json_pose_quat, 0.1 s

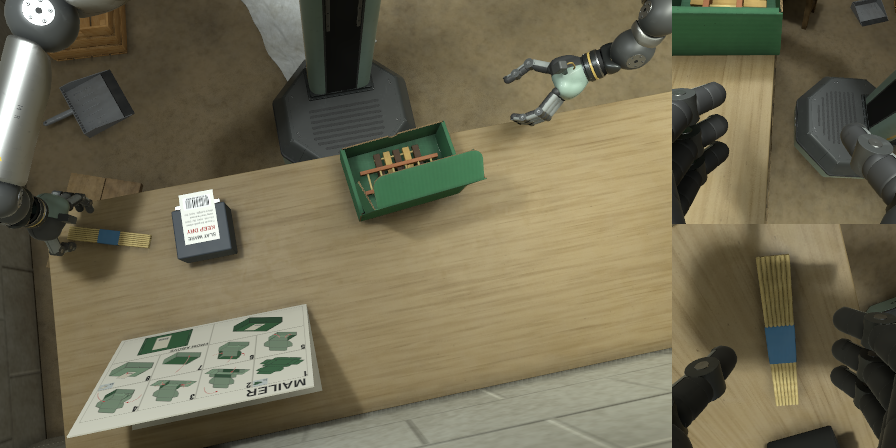R 471 -698 958, -2 0 -100, -96 29 2, 66, tips 0 -42 145, 23 41 146, 0 41 147, -23 41 146. L 369 305 977, -1 -76 -64, -100 1 0, 78, tips 0 49 145, 23 -46 147, 0 -46 146, -23 -47 146. Base. Camera 777 -185 2009, -19 4 -98, 19 98 0
{"right": {"position": [0.471, -0.698, 0.958], "rotation": [0.009, 0.594, -0.804, -0.007], "gripper": 0.066, "thumb": [0.000, -0.042, 0.145], "index": [0.023, 0.041, 0.146], "middle": [0.000, 0.041, 0.147], "ring": [-0.023, 0.041, 0.146]}, "left": {"position": [0.369, 0.305, 0.977], "rotation": [0.300, 0.639, -0.644, 0.296], "gripper": 0.078, "thumb": [0.000, 0.049, 0.145], "index": [0.023, -0.046, 0.147], "middle": [0.000, -0.046, 0.146], "ring": [-0.023, -0.047, 0.146]}, "base": [0.000, 0.000, 0.000]}

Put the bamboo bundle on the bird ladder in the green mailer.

{"right": {"position": [0.480, -0.678, 0.939], "thumb": [0.000, -0.043, 0.145], "index": [0.023, 0.041, 0.147], "middle": [0.000, 0.041, 0.146]}, "left": {"index": [0.023, -0.047, 0.147], "middle": [0.000, -0.047, 0.146], "ring": [-0.023, -0.047, 0.147]}}
